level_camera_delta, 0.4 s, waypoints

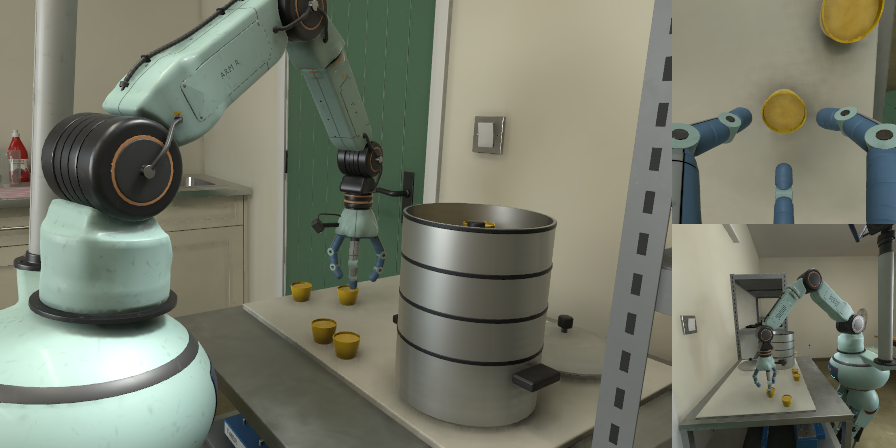R 51 324 1062, -1 100 -1, 13 1 99, 67, tips 0 -41 147, 35 21 147, -36 21 147. Base. Camera 394, 1 19 98, 100 -3 0

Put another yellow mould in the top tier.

R500527500501500499499t500499500i500500500m500500500 B500500500
